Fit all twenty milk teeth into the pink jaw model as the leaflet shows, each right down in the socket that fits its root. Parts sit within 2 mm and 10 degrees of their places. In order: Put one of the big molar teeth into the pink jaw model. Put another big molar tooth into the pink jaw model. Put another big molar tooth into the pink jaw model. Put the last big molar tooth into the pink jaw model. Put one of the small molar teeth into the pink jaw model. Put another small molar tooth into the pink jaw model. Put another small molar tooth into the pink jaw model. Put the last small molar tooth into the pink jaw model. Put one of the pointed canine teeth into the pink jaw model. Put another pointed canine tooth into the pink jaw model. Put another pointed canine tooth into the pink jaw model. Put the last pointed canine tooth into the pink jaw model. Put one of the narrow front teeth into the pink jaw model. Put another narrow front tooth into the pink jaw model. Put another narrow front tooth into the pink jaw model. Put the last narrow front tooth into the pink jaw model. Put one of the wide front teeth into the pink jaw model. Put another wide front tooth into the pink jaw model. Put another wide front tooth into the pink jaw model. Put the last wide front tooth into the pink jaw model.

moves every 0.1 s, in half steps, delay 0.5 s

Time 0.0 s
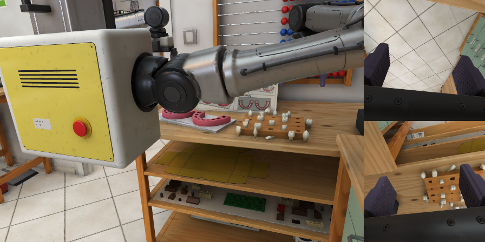C519 R583541439500600500407500537094e584505358 L477530507500600500593500463094e398496521

hold
R500494500 L500494500
R500480500e500482500 L500480500e500482500
R500464500e500464500 L500464500e500464500
R502452501e500452500 L502452501e500452500
R502448501e500450500 L500448500e501452498
R500450500e500450500 L500448500e501452498
R498460499e500458500 L500460500e500458500
R498476499e503472499 L500478500e499470502
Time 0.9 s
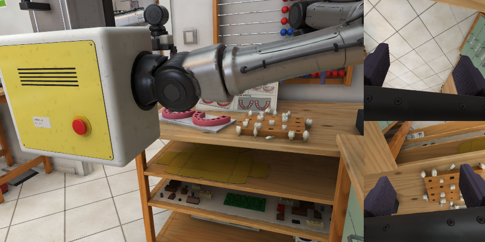C519 R583537439500600500407500537094e584501358 L477526507500600500593500463094e398492521

R500492500
hold
hold
hold
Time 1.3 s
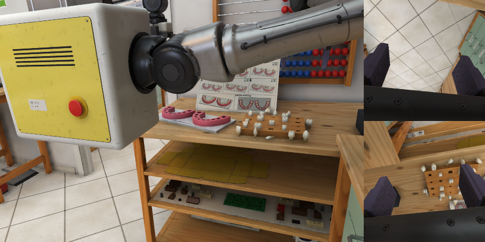C519 R583527439500600500407500537094e584491358 L477516507500600500593500463094e398482521

hold
B500500503
B501500511
B502500522
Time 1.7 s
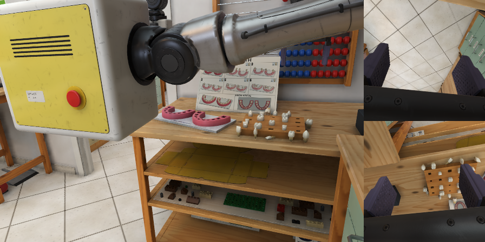C519 R583526439500600500407500537094e584490358 L477515507500600500593500463094e398480521

B503500535
B503500546
B504500557
B505499565
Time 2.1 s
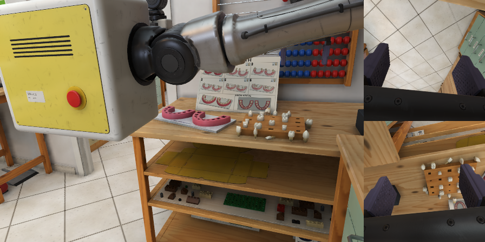C519 R583526441500600500407500536094e584490360 L476515507500600500593500464094e396480521

B506499572
B506499576
B507498580
B507498581
